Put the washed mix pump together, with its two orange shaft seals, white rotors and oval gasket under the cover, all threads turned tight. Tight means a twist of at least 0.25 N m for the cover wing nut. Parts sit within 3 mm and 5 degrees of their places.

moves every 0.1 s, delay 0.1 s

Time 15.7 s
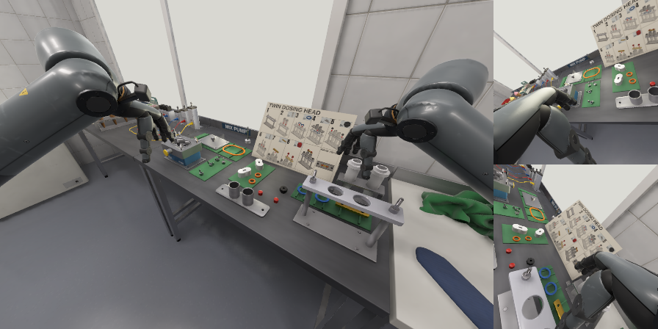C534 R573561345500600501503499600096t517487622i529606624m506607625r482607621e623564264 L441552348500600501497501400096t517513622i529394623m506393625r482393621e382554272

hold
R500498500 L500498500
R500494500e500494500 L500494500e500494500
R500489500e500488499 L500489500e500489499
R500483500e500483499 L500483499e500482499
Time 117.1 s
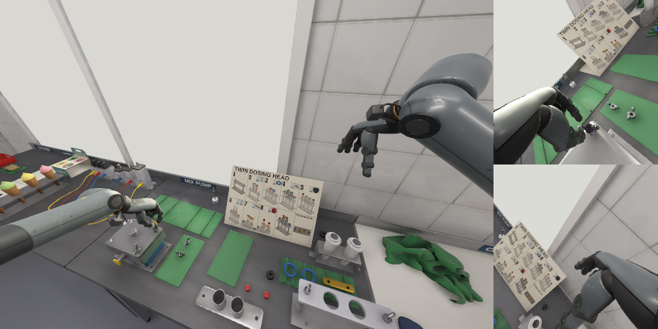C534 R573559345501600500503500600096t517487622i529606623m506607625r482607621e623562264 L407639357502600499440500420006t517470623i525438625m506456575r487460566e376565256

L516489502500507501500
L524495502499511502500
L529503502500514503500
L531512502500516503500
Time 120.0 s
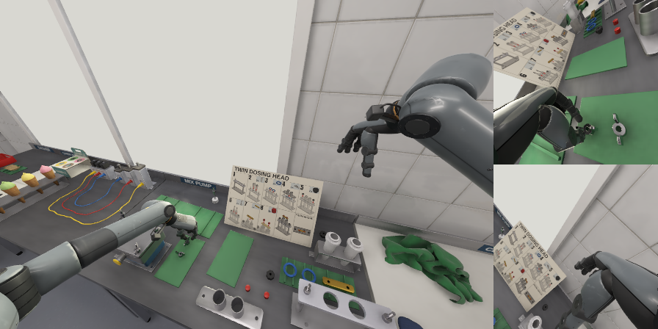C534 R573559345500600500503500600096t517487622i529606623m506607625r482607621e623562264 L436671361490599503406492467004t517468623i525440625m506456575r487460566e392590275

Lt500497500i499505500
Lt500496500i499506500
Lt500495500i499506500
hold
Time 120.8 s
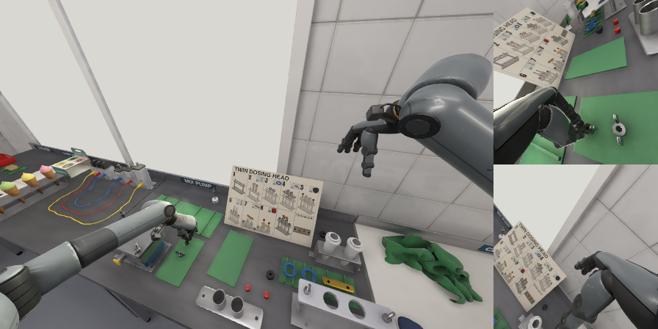C534 R573559345500600500503500600096t517487622i529606623m506607625r482607621e623562264 L436671361490599503406492467000t516465624i524451624m506456574r487460565e392590275

L494472506500496500500t502487496m500500497r500500497
L487465512500490500500t503489496i500505497m500500497r500500497
L478461516500485500500i500505497m500500497r500500497e489479497
L471460516500480500500e487476495
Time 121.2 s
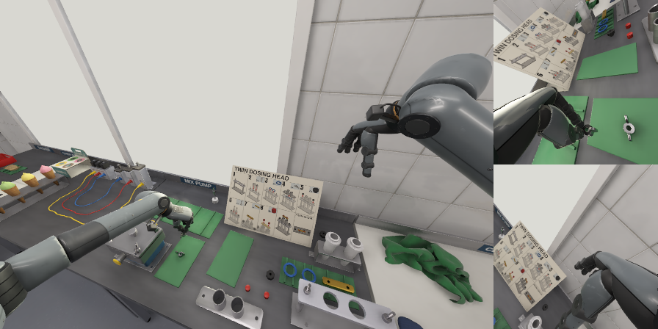C534 R573559345500600500503500600096t517487622i529606623m506607625r482607621e623562264 L432659364490599502410492457000t516465623i524451624m506456570r487460561e389585274

L466459516501477500500i500505497m500500497r500500497
L463460513501477500500
L460464509500477500500
L456467507500476500500m500500497r500499499
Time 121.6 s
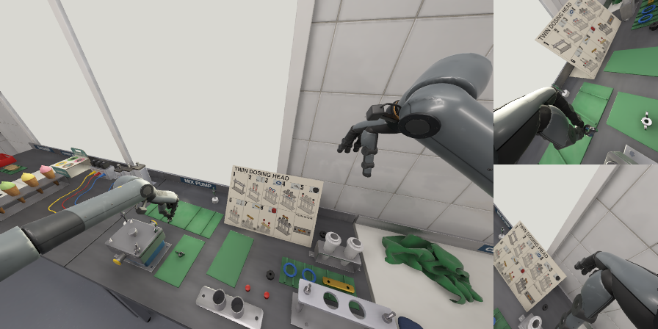C534 R573559345500600500503500600096t517487622i529606623m506607625r482607621e623562264 L417641370490599500429492430000t516465623i524452624m506456567r487460558e384575271

L453472504500476500500
L451477501500477500500
L448483498500476501500m500499499r500499499
L446489495500476501500
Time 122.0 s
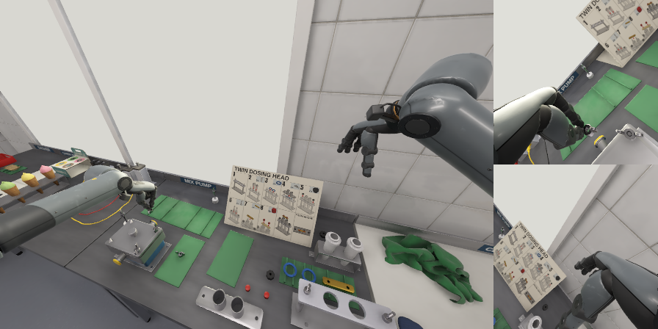C534 R573559345500600500503500600096t517487622i529606623m506607625r482607621e623562264 L393630371491600495462492408000t516465623i524452624m506456564r487459557e379566263

L450497492500478500500e494487488
Re500499500 L458506491500483500500
L469512493500489501500
L482515496500494501500
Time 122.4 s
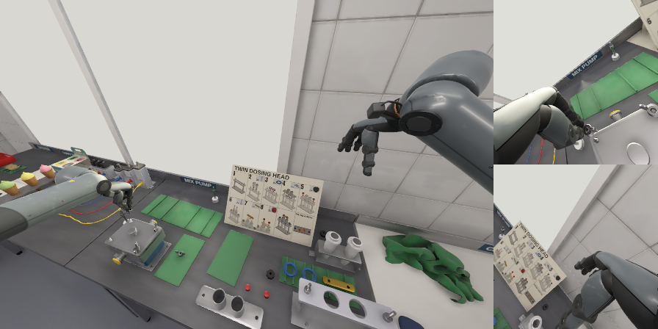C534 R573559345500600500503499600096t517487622i529606623m506607625r482607621e623562264 L376630368493600493486492401000t516465623i524452624m506455563r487458557e377562260

L493515497
hold
L500501500
hold
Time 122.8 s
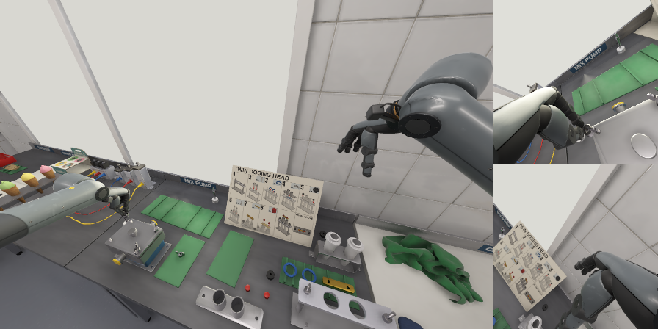C534 R573559345500600500503500600096t517487622i529606623m506607625r482607621e623562263 L373635367493599493489492401000t516465623i524452624m506455563r487458557e377563259

hold
L501503499502500498500
L501506498503500495500
L501508497504500494500
L500507498504500494500
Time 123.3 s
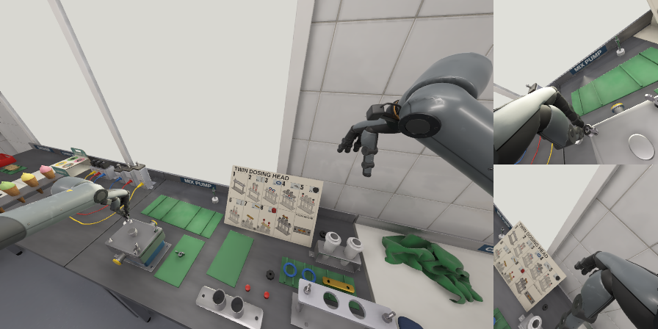C534 R573559345500600500503500600096t517487622i529606623m506607625r482607621e623562264 L373636367497600496489495401000t516465623i524452624m506455563r487458557e377564259

L500508499503500496500
L499507501
hold
hold
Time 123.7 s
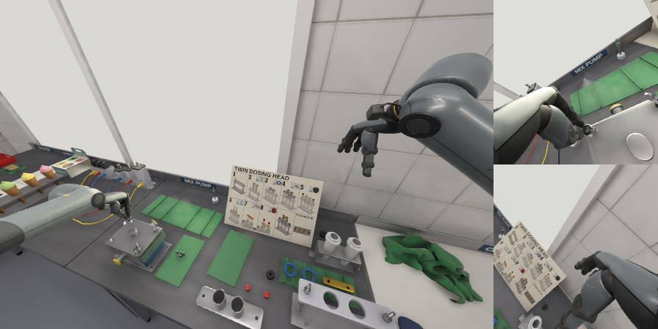C534 R573559345500600501503499600096t517487622i529606623m506607625r482607621e623562264 L373640367502600499489500401000t516465623i524452624m506455563r487458557e377565258

hold
hold
L500501501
L500503502
L500505502
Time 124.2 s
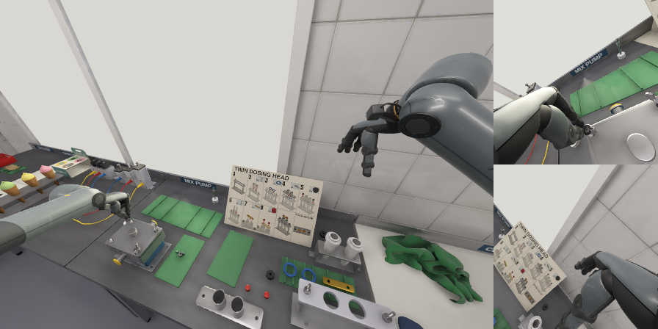C534 R573559345500600501503499600096t517487622i529606623m506607625r482607621e623562264 L373640367502600499489500401000t516465623i524451624m506455563r487458557e377566258

L500505501
L500505500
L500505499
L500503499
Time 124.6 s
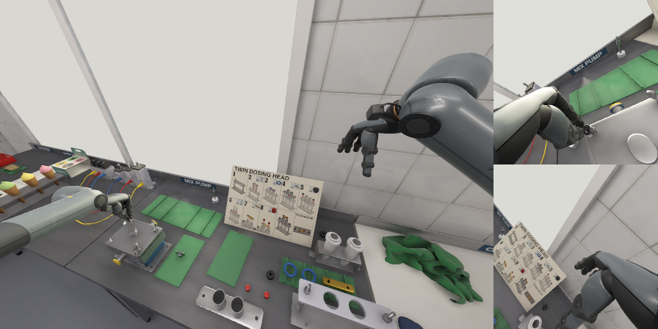C534 R573559345500600500503500600096t517487622i529606623m506607625r482607621e623562264 L373642368502600499489500401000t516465623i524451624m506455563r487458557e377567259

hold
hold
Lt503492498i500503499r500499500
Lt501498500i500501500r500499500
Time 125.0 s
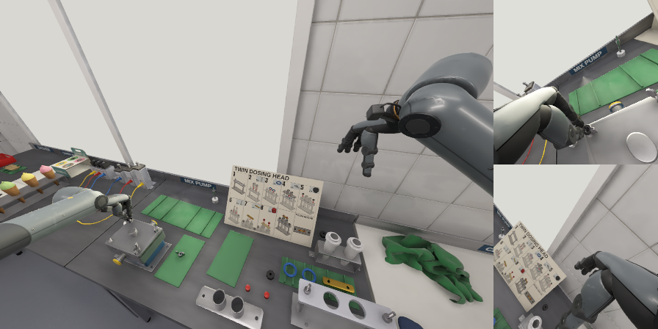C534 R573559345500600500503500600096t517487622i529606623m506607625r482607621e623562264 L373643368502600499489500401000t516465623i524451624m506455563r487458557e377567259

Lt500501500i500499500r500501500
Lt500501500i500499500r500501500
Lt500502500i500498501
Lt500502499i500496501
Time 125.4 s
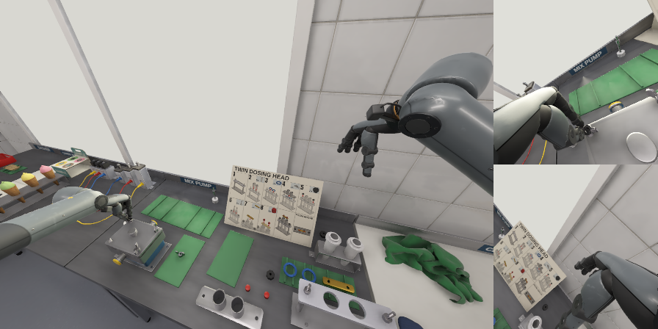C534 R573559345500600500503500600096t517487622i529606623m506607625r482607621e623562264 L373643368502600499489500401000t515467624i524451624m506455563r487458557e377567259

Lt501505499i501490501m500501502r500500502
Lt501508500i502480501m500501506r500501505
Lt501506501i501486501m500502507r500501505
Lt501501501i501495500m500501507r500501506
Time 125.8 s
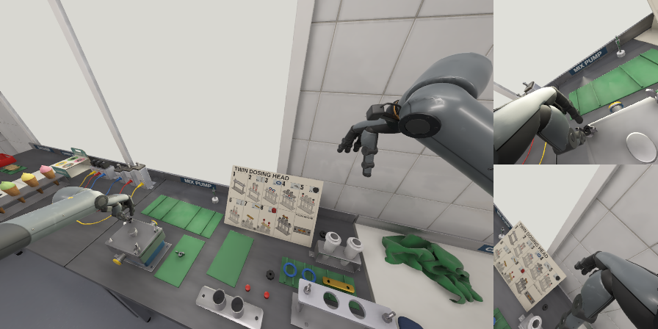C534 R573559345500600500503500600096t517487622i529606623m506607625r482607621e623562264 L373643368502600499489500401010t516473623i525438626m506456567r487459560e377567259

Lt501498500i500502499m500500505r500501505
Lt501496500m500499504r500500504
L500498500t500496500
L500490500
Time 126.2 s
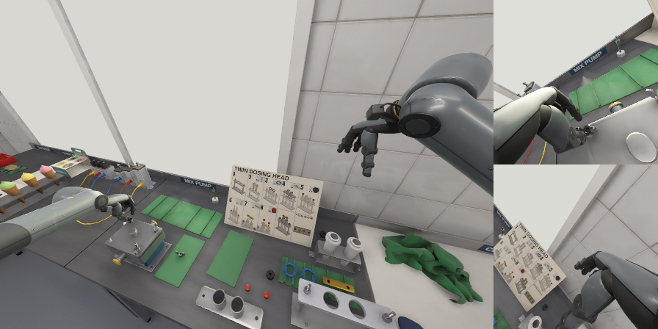C534 R573559345500600500503500600096t517487622i529606623m506607625r482607621e623562264 L373643368502600499489500401008t517471624i525437625m506456574r487460566e377567259

L503481499
L511476495500499500500
L521476491500497500500
L533476489499495501500
